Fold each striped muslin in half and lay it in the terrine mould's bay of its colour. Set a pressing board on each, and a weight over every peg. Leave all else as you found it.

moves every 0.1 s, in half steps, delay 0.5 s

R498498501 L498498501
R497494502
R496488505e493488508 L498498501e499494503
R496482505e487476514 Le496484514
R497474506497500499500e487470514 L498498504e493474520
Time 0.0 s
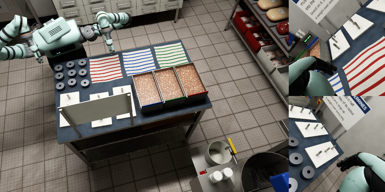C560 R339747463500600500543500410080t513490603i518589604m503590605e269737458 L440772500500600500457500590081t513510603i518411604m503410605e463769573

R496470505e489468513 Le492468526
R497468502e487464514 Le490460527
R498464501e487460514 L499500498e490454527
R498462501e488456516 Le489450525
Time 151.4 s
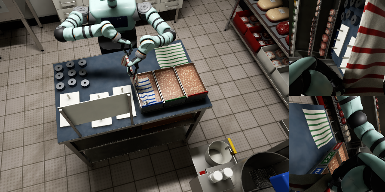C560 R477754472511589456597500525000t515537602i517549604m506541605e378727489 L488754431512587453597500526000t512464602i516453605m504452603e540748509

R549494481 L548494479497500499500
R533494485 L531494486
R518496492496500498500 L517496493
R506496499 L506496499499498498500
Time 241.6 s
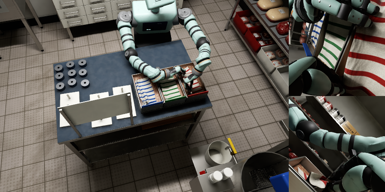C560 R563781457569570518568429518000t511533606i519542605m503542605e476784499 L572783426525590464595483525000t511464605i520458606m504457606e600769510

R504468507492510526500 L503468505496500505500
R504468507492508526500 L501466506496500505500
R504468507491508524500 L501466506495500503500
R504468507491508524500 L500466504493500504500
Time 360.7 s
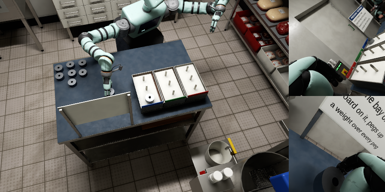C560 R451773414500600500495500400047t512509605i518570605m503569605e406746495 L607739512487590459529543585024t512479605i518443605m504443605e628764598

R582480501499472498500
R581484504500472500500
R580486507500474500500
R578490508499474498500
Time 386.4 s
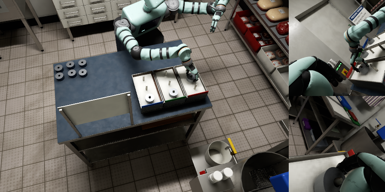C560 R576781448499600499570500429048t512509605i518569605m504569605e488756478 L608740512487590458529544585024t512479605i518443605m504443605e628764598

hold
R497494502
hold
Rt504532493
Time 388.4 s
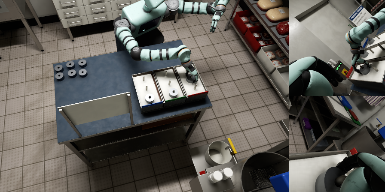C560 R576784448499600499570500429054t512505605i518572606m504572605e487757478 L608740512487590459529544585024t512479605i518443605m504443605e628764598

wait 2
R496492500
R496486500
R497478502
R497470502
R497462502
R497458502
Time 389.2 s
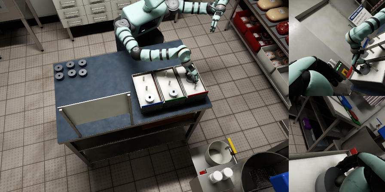C560 R576784448499600499570500429062t513501605i518576606m504577605e487757478 L608740512487590458529544585024t512479605i518443605m504443605e628764598

R492458502499502498500
R484460500499506498500
R469466499500510500500
R457476497500516500500i499501500
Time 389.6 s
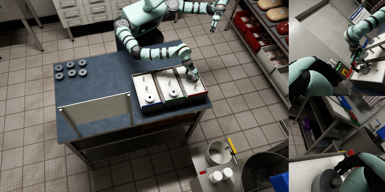C560 R575780448499600499570500429062t513501605i518576606m504577605e488755478 L608740512487590458529544585024t512479605i518443605m504443605e628764598

R440484495500522500500
R427490494500526500500i500501500m500501500
R423492491500528500500
R422494492501530502500
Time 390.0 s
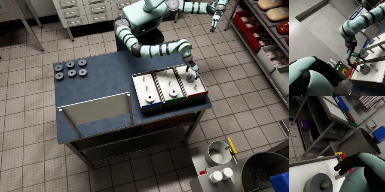C560 R574771448500600499569499427062t513501605i518576606m504577605e488751479 L608740512487590458529544585024t512479605i518443605m504443605e628764598

R423494494501530502500
R423494494503530501500t500499500
R422494492503530501500
R422492492500530500500i500501500
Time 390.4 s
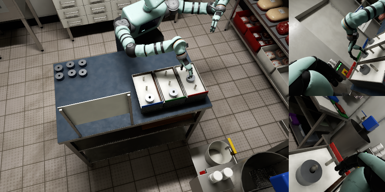C560 R560768447500600498554499416063t513501605i518577606m504577605e474748476 L608740512487590458529544585024t512479605i518443605m504443605e628764598

R421492495500530500500
R423494494501528502500m500501500
R424494493501528502500
R424494493501530502500
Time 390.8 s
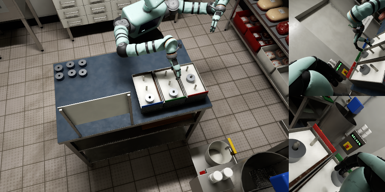C560 R545767445500600499536499407063t513501605i518577606m504578605e465745475 L608740512487590458529544585024t512479605i518443605m504443605e628764598

R433494495501526502500
R445494497500520500500
R462496499500514500500
R477496500501510502500
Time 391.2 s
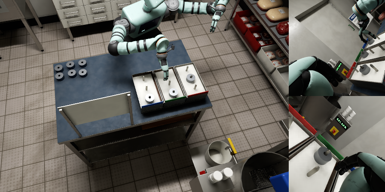C560 R526766443500600499512499401065t513501605i518578606m504578605e449741476 L608739512487590458529544585024t512479605i518443605m504443605e628764598

hold
R498496501
R498496501
hold
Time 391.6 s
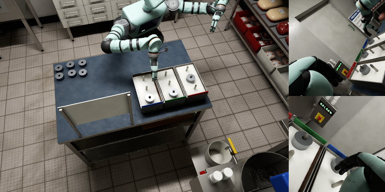C560 R514766442500600499495499400065t513501605i518578606m504578605e442740478 L608739512487590458529544585024t512479605i518443605m504443605e628764597

hold
hold
R501498502
hold
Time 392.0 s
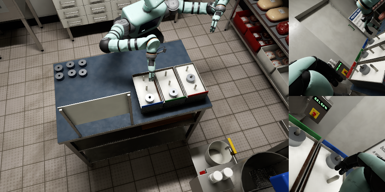C560 R511766441499600500491500400065t513501605i518578606m504578605e441739478 L608740512487590459529544585024t512479605i518443605m504443605e628764597

hold
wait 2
L499496505 B500501498
L501496509500498500500 B500502496
L503498512500496500500 B501503493
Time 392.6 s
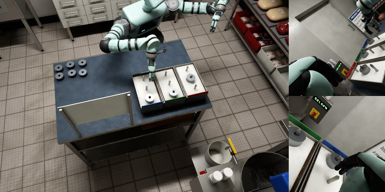C560 R511766441499600500491500400065t513501605i518578606m504578605e441739478 L608740512487590459529544585024t512479605i518443605m504443605e628764597

L504498514500496500500 B501503491
L506498515500496500500 B501504490
L507496519500496500500 B501505488
R499496503 L507496524500494500500 B501506486
L508498526500494500500 B501506484
L506498527500494500500 B501507482
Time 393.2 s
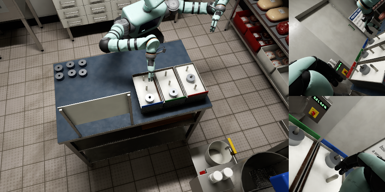C560 R509766441499600500489499401065t513501605i518578606m504578605e439739480 L608739512487590458528544585024t512479605i518443605m504443605e629764597

L507498528500492500500 B501507481
L510496529500492500500 B502508480
L511496531500492500500 B502509479
L512498532500492500500 B502509479
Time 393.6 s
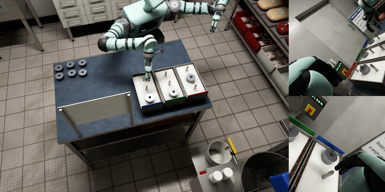C560 R506766441499600500486500401065t513501605i518578606m504578605e437739482 L608739512487590458528544586024t512479605i518443605m504443605e631764598

L511498535500492500500 B502509478
L510496533500490500500 B502509477
L510496533502490499500 B502509477
L510498533502492499500 B502509477
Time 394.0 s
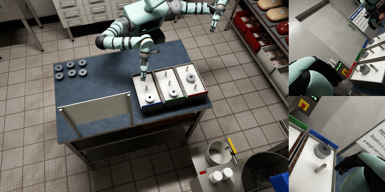C560 R499766442499600500480500402065t513501605i518578606m504578605e433739486 L608739512487590458528544585024t512479605i518443605m504443605e635764598

L510498533500492500500 B502509477
L510498533500490500500 B502509477
L510496533500490500500 B501509478
L511496531500492500500 B501508479
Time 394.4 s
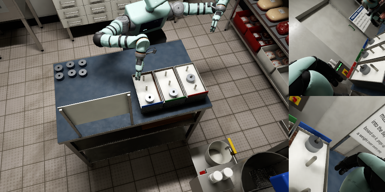C560 R490766443499600500472500404065t513501605i518578606m504578605e428739493 L608740512487590458528544585024t512479605i518443605m504443605e640762598

L509498532500494500500 B502508480
L507498528502494499500 B502507481
L508498526502492499500 B501507483
L505498525500494500500 B501507484
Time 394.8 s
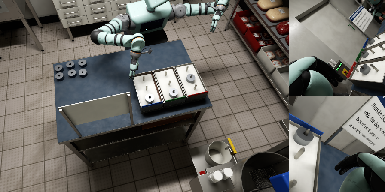C560 R483766444499600500466500406065t513501605i518578606m504578605e425739497 L608740512487590458528544585024t512479605i518443605m504443605e642761598

L507496524500494500500 B501506485
L507496519 B501505487
L503498517502496499500 B501504490
L501498513500496500500 B501503492
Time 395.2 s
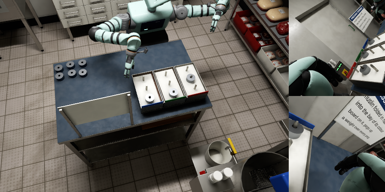C560 R476766446499600500460499408065t513501605i518578606m504578605e421739503 L608739512487590458529544585024t512479605i518443605m504443605e645763594

L502498511 B501503493
L501496509500498500500 B500502495
hold
L499496505
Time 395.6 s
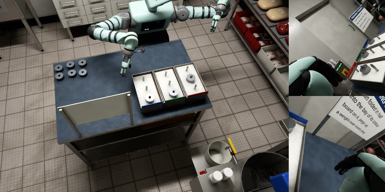C560 R471766448499600500456499410065t513501605i518578606m504578605e419739508 L608739512487590458529544585024t512479605i518443605m504443605e647766589

hold
hold
hold
hold
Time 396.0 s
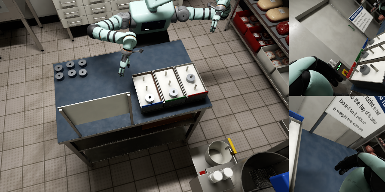C560 R469766449499600500454500411065t513501605i518578606m504578605e418739509 L608740512486590458528544585024t512479605i518443605m504443605e648767588

hold
R490500506
R479504508t500499500i500501500
R461508513
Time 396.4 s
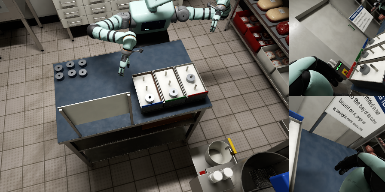C560 R469766449499600500454499411065t513501605i518578606m504578605e418739509 L608740512487590458528544585024t512479605i518443605m504443605e648767588

R443512517500502500500m500501500
R427516521
R418518526500502500500
R414522527
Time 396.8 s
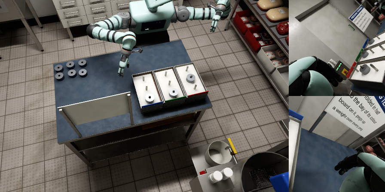C560 R467766449499600500454499411065t512500605i518578606m504578605e416740510 L608740512487590458528544585024t512479605i518443605m504443605e648767588

R413522525500502500500t500499500i500501500
R414522527
R414522527502502499500m500501500
R414522527502504499500
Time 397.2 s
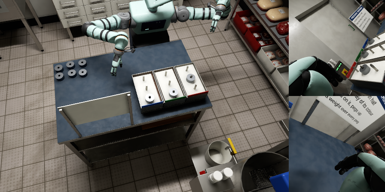C560 R452771454499600500453499412067t512500605i518579606m504579605e404743519 L608739512487590458528544585024t512479605i518443605m504443605e648767588

R414522527
R414522527
R414522527500502500500
R415520526
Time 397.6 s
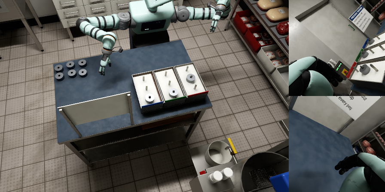C560 R433776459500600500452500412068t512499604i518580606m504579605e393745535 L608739512487590458529544585024t512479605i518443605m504443605e648767588

R418522526500502500500
R424526525e493506543
R435528519
R449532516
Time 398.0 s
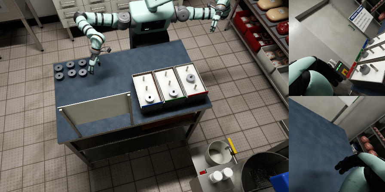C560 R416781464500600500451500413069t512499604i518580606m504580605e389746547 L608739512487590458529544585024t512479605i518443605m504443605e648767588

R463534512t500501500i500501500
R476534507498502501500t501500500i500500499
R487532505t500501500i500499500m500499500
R493528504
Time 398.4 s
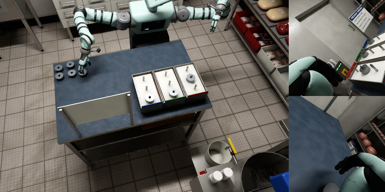C560 R397788470500600500450500413069t512499604i518580606m504580605e386746562 L608739512487590458529544585024t512479605i518443605m504443605e648767588

R498522504i500499500m499500500
R501514502m500499500
R501506502
R501502502
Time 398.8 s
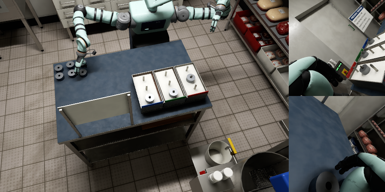C560 R391797471500600500450500414068t513499605i518580605m504580605e386746565 L608739512487590458529544585024t512479605i518443605m504443605e648767588

hold
hold
hold
Rt500505500i500494500m500495500
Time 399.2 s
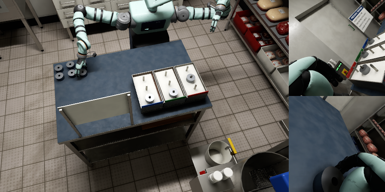C560 R391801471500600500450500414066t513500605i518579605m504579605e386746565 L608739512487590458529544585024t512479605i518443605m504443605e648767588

Rt500511500i500488500m500489500
Rt500512500i500488500m500488500
Rt500511500i500496500m500488500
R499496503t500499500i500499500m500500499
Rt501512499i499493500m500498499
Rt501524496i499485498m500494498
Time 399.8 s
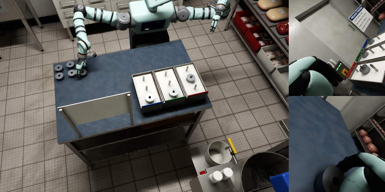C560 R391801471500600500450500414060t513502605i518575605m504576605e386746564 L608739512487590458528544585024t512479605i518443605m504443605e648767588

Rt502531493i499480497m500490498
hold
Rt502531493i499478496m500488498
hold
Rm501489498
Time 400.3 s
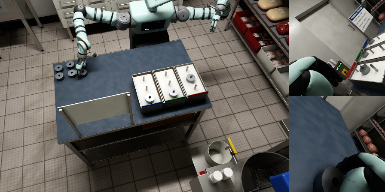C560 R391801471500600500450500414049t513508605i518570605m503570605e386746564 L608739512487590458528544585024t512479605i518443605m504443605e648767588

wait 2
R501494502
R503490501
R505482501
R507472500
R515466498500498500500
R524460493
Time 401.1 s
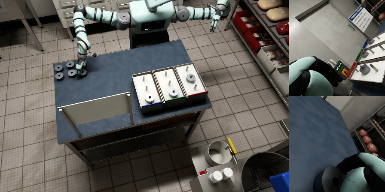C560 R390801471500600500450500414047t512509605i518570605m503568605e386746564 L608739512487590458529544585024t512479605i518443605m504443605e648767588

R536458486500496500500
R546460480500494500500
R558462476500494500500
R566464471500492500500
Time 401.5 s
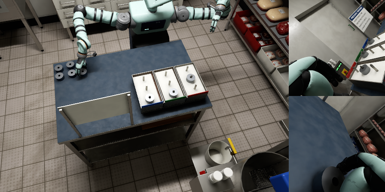C560 R392797471500600500450500413047t512509605i518569605m503568605e386746564 L608739512487590458529544585024t512479605i518443605m504443605e648767588

R573466467500490500500
R575468466500490500500
R575468466500490500500
R575468466499490498500
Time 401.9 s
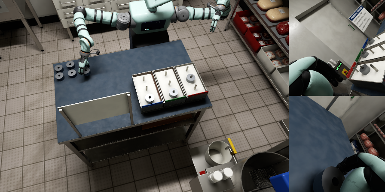C560 R400790467500600500453500412047t512509605i518569605m503568605e386745560 L608739512487590458529544585024t512479605i518443605m504443605e648767588

R578470467497490499500
R578470467498486501500e531498434
R576470468500484500500e534494439
R577472469499480498500
